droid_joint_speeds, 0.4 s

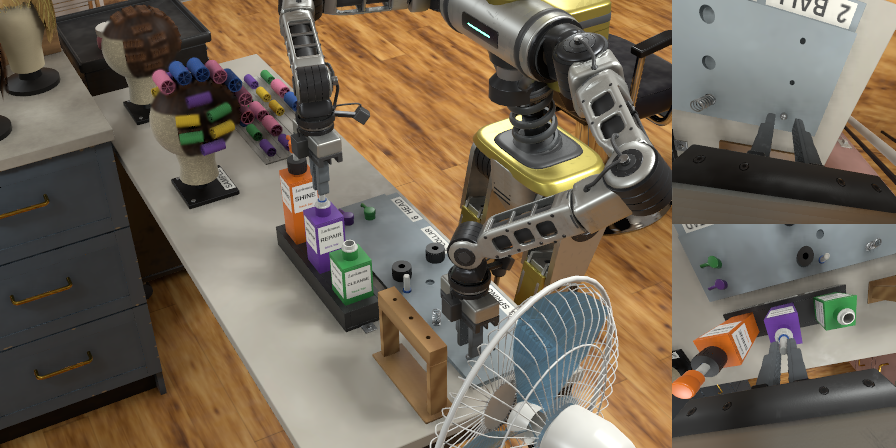R joints 96 14 -101 88 -85 81 -106, 446 -8 998, 1 -1 -100, 1 100 -1, 11. L joints 74 71 -110 111 -110 60 -134, 339 333 825, 0 0 -100, 0 100 0, 25. Torso joints 470. Base. Camera 1038 1428 1979, -32 -76 -57, -90 44 -7

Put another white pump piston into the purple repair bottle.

[-0.02, 0.00, -0.01, -0.01, -0.02, -0.02, 0.00, 0.93, 0.00, 0.00, 0.00, 0.00, 0.00, 0.00, 0.00, 0.77, 0.000, 0.000, 0.000, 0.000]
